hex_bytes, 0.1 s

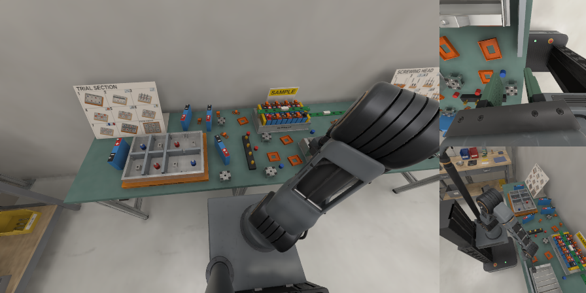R 419 571 325, 0 100 1, 27 1 -96, 40. Base. Head -5 56. Camera 718, 0 83 56, 100 0 0

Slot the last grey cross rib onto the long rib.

8918518C580B7E58B1938800800800800800
